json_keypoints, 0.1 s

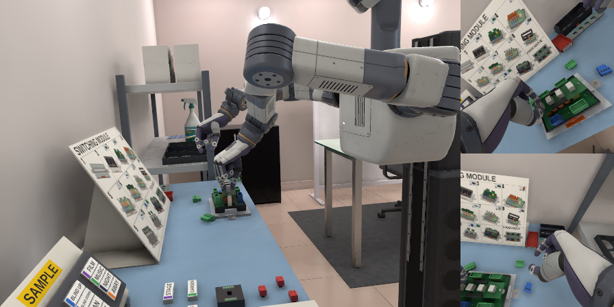R 515 -298 164, 13 49 -86, 97 -26 0, 10, tips 15 29 124, 15 65 126, 6 44 75, -10 40 66, -22 39 60. L 466 -104 81, 0 0 -100, -100 3 0, 0, tips 14 -36 124, 17 -58 126, 6 -44 67, -9 -40 59, -21 -40 54. Base. Camera 560 860 351, -11 -98 -18, -99 12 -6
{"right": {"points": [499.4, -355.9, 268.0, 500.8, -293.6, 164.4, 530.1, -301.5, 164.5], "thumb": [15.4, 29.1, 124.1], "index": [14.8, 65.3, 125.9], "middle": [6.3, 43.8, 74.5], "ring": [-10.1, 40.0, 66.0], "little": [-21.6, 39.4, 59.6]}, "left": {"points": [466.7, -104.5, 201.0, 456.5, -103.6, 81.0, 476.5, -104.2, 81.0], "thumb": [14.5, -36.5, 123.5], "index": [16.7, -58.1, 125.7], "middle": [6.2, -43.9, 67.4], "ring": [-9.5, -40.4, 59.2], "little": [-21.2, -39.9, 53.6]}, "base": [0.0, 0.0, 0.000]}

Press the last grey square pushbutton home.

{"right": {"points": [499.3, -356.2, 267.7, 500.8, -293.9, 164.0, 530.1, -301.8, 164.1], "thumb": [15.6, 29.4, 124.1], "index": [14.6, 64.6, 125.9], "middle": [5.9, 43.5, 73.8], "ring": [-10.1, 39.9, 65.8], "little": [-20.9, 39.6, 59.0]}, "left": {"points": [466.7, -104.6, 200.9, 456.4, -104.1, 81.0, 476.4, -104.0, 80.9], "thumb": [17.8, -59.5, 114.5], "index": [20.5, -33.1, 114.5], "middle": [6.2, -43.9, 65.1], "ring": [-9.5, -41.5, 57.2], "little": [-21.1, -41.1, 52.3]}, "base": [-0.1, 0.0, 0.000]}
